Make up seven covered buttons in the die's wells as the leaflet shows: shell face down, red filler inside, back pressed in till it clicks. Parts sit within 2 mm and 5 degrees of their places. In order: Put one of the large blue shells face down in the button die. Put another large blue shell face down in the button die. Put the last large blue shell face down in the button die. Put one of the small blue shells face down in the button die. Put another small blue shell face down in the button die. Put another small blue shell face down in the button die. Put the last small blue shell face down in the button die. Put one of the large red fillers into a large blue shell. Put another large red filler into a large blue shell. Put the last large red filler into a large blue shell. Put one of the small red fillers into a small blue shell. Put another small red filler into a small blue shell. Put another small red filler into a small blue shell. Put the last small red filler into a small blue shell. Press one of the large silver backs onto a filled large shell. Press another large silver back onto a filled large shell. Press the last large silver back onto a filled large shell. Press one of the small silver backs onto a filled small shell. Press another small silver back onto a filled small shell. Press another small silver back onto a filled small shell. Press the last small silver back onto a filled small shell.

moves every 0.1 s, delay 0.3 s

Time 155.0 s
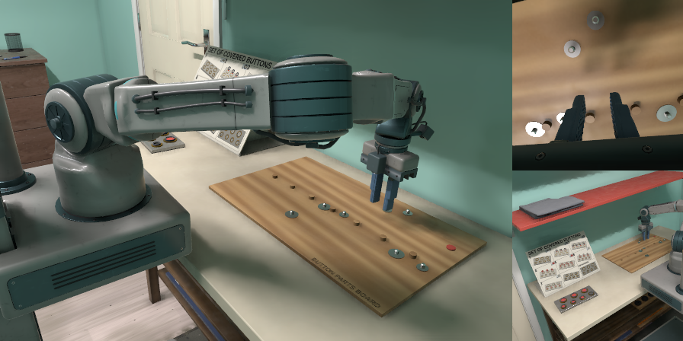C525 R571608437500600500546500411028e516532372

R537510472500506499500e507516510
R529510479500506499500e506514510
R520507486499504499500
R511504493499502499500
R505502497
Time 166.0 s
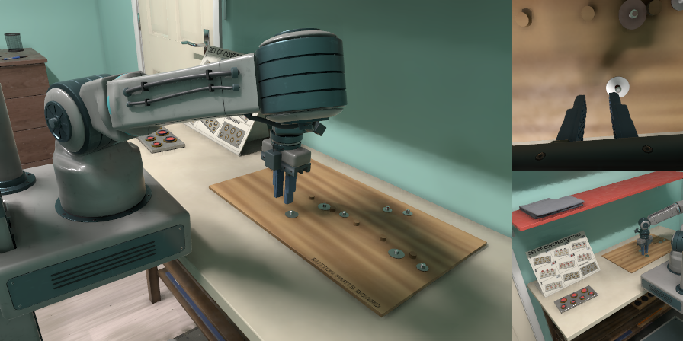C525 R518612450500600500558501418026e512524369

hold
hold
hold
R500503501500500500494
R499506501
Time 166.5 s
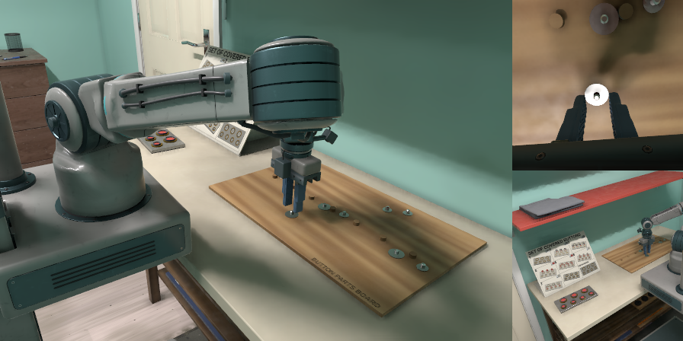C525 R522614446500600500555501417026e510526364

R499509500
R499509500
R500506500
hold
hold
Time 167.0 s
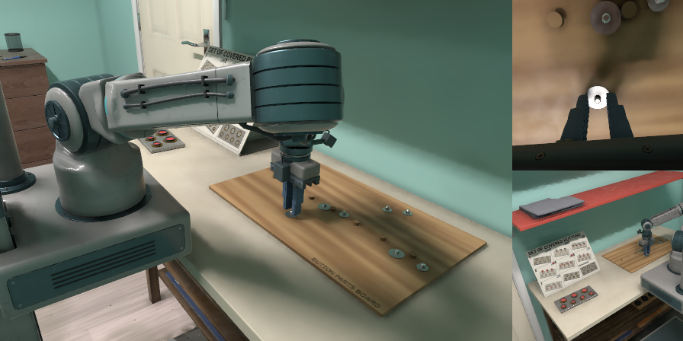C525 R522616446500600500555500417020e511527365

hold
R500499500500500500480
hold
R500500500
hold
R500497500
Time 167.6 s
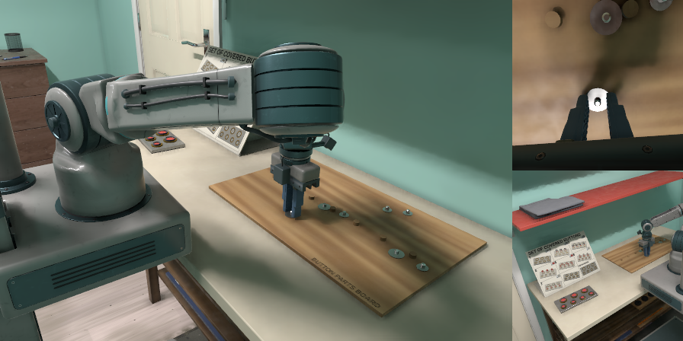C525 R522617447500600500555500417018e511527365

R500492500
R496486504
R490482513500498500500e502491509
R482482524499496500500e508491518
R473486534499495500500e514493531
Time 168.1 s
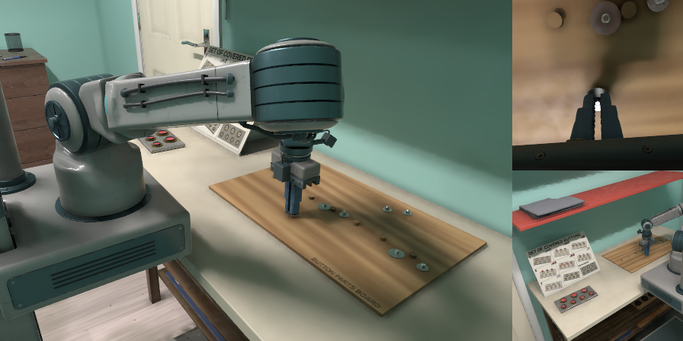C525 R522615447500600500555500417007e511526365

R468492541500494500500e518496541
R465496545500494500500e519498548
R464499546500494500500e518500553
R463500546500494500500e516504555
R464500546501493500500e512504557
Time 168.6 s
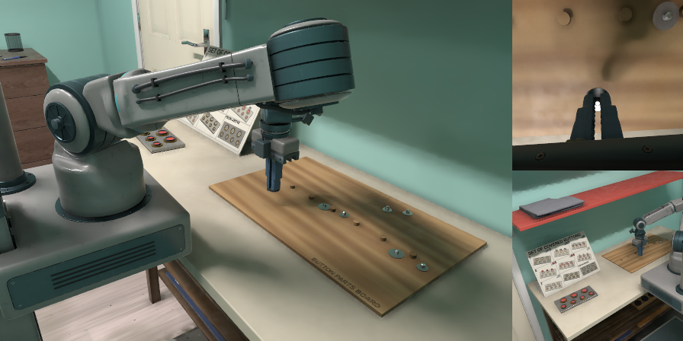C525 R510608462500600500562500421007e516522377

R464500546501493501500e508504559
R464500546501494501500e504504560
R463500546500494500500e501505560
R463500546500494500500e496505561
R464499546500494500500e492505560
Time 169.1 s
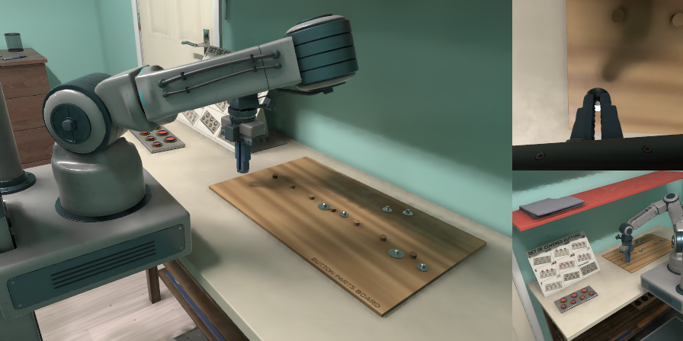C525 R492608487500600500570500429007e523523406

R464499546501494500500e488505558
R464500546501494500500e485506556
R464500547501493500500e481507555
R464499547501493500500e478507553
R463499546501494500500e475508551
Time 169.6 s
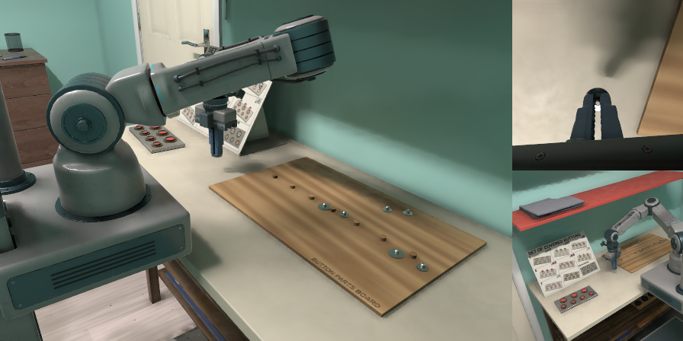C525 R475608508500600499577499436007e521526438

R463500546501494500500e472508549
R464500546500494500500e469509547
R464499546500494500500e466510545
R464499546501494500500e464508541
R463499546501493500500e461508539
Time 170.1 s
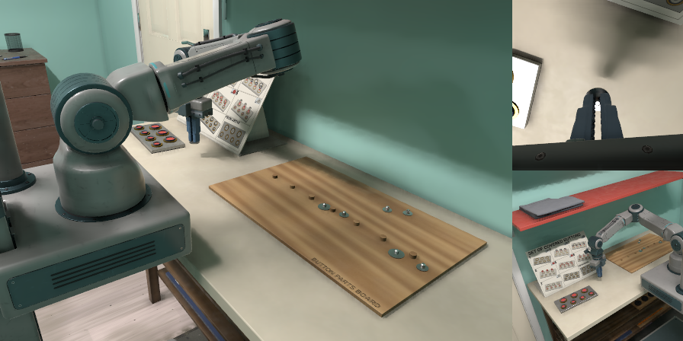C525 R455608535500600500584500446007e509530466

R464499546501493500500e458508537
R464499546501494500500e455512536
R464499547501494500500
R464500547501494500500
R465500545501494500500e445511526
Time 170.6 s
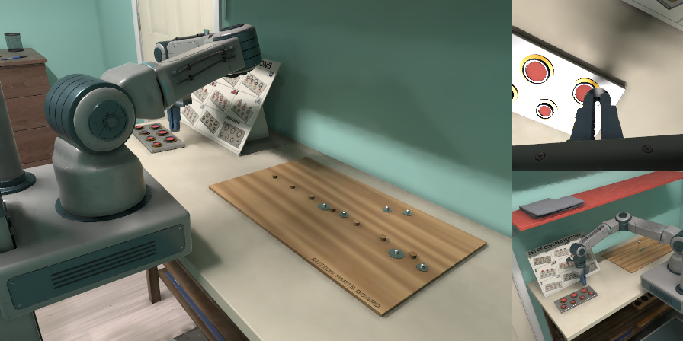C525 R437608559500600499590499456007e490534488

R468501541501494500500e445515522
R474502534501495500500
R481503525501496500500
R489504515
R497506507501499500500
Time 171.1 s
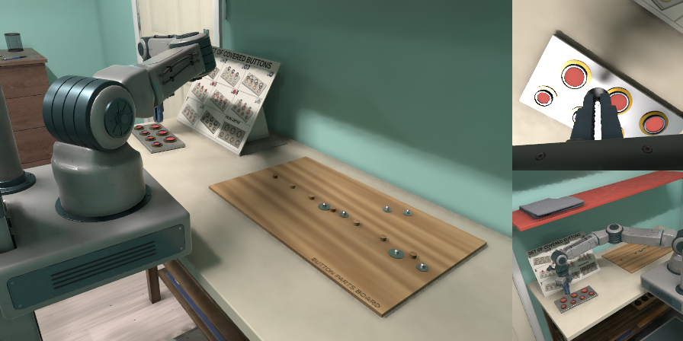C525 R420609582500600499594500466007e462541504

R500506503
R501505501
hold
hold
hold
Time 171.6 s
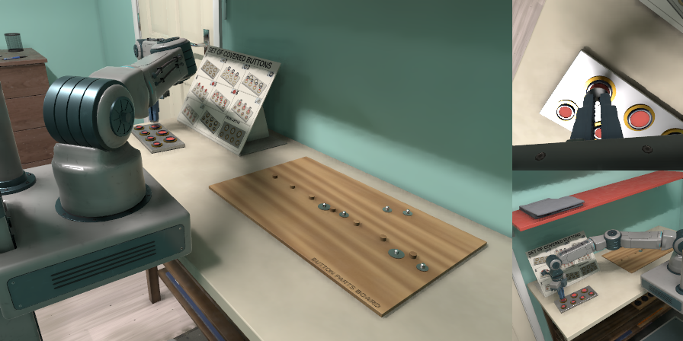C525 R416611588500600500595500469007e450544507

hold
R500505499
R501509498
R501510498
R501507500
R500505500
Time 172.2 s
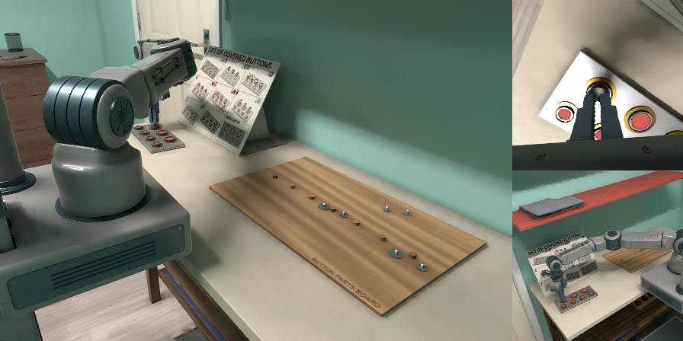C525 R416613588500600500595500469007e450545508

R500504500
R500504500
R500503500
R500500500
R500498500
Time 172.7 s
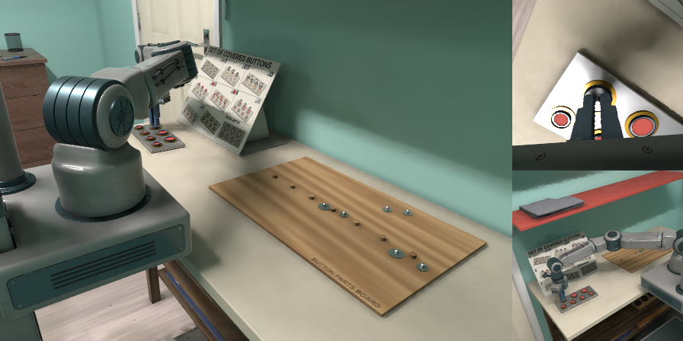C525 R416616587500600500595500468006e450546507

R500497500
hold
hold
hold
R501500499
R501501499
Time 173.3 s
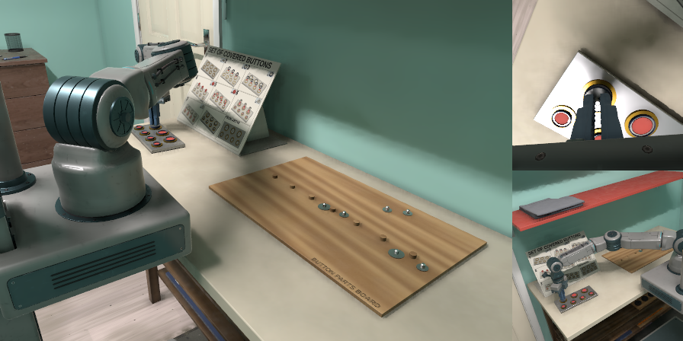C525 R416615588500600500595500469006e450546507

hold
R500501500
hold
hold
hold
R500500500500500500514
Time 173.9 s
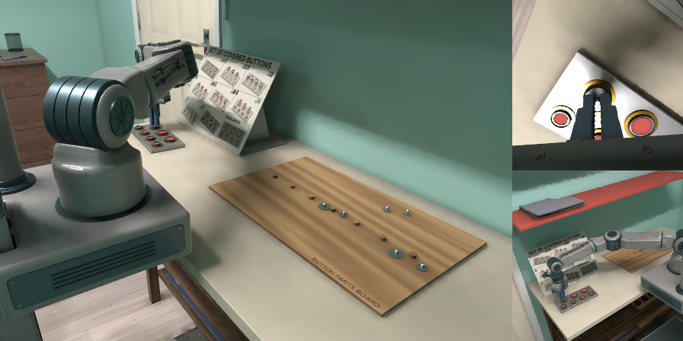C525 R417615587500600500595500469007e451546507

hold
hold
hold
R500496500
R500491500
R505486495500502500500
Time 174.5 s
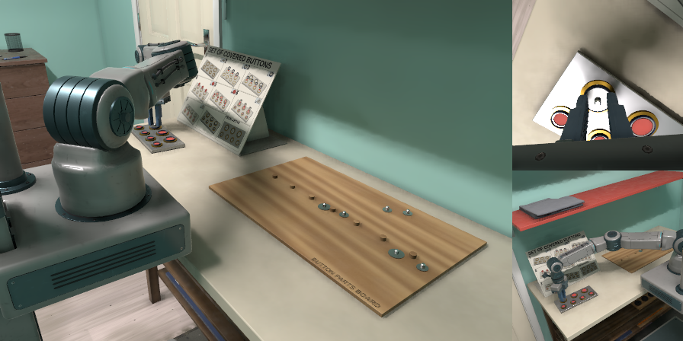C525 R416616587500600500595500469021e450546507

R513485487500506500500e527490493
R523487477500511500500e543489488
R531490469500515500500e553487482
R537494463500517500500e557484476
R540498460500518500500e556486472
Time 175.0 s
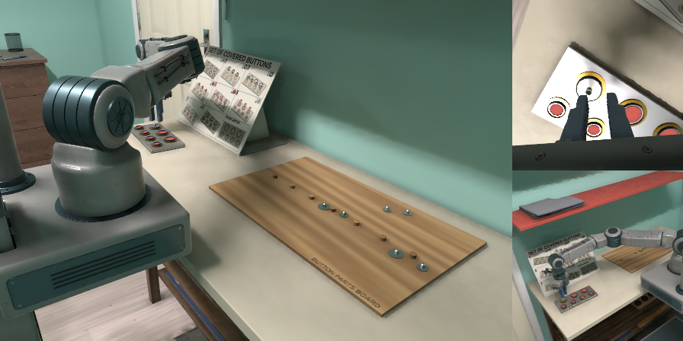C525 R420610584500600500593500463021e455543506

R541500458499518500500e553489469
R541500458499518501500e549488467
R542500458499518501500e545487465
R542501458499519500500e542490463
R541501459499519500500e539491461
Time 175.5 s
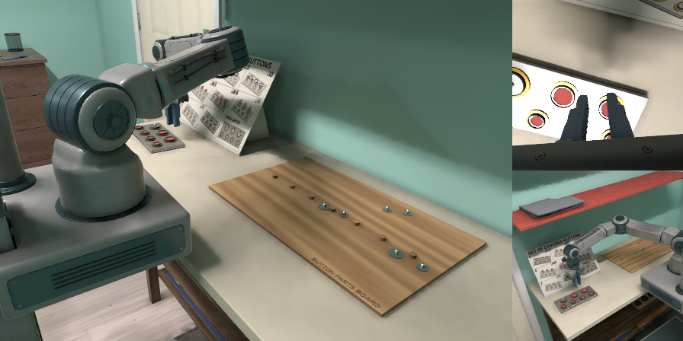C525 R438608564501600501578500437021e483536493

R540501459499518500500e535490460
R541500459499518500500e533490457
R541500459500518500500e530490456
R541500459500518501500e528490453
R541500459499518500500e525491452
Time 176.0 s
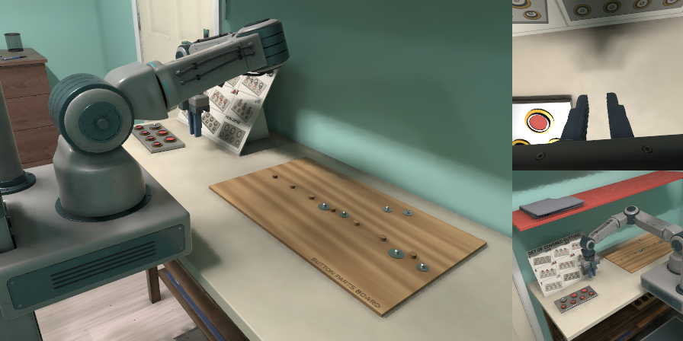C525 R459608543500600500553500415021e504530474

R540500459499518500500e521492452
R540500459499517500500e518492451
R541500459500517500500e515492450
R541500459500518500500e512492449
R540500459500518500500e509493450
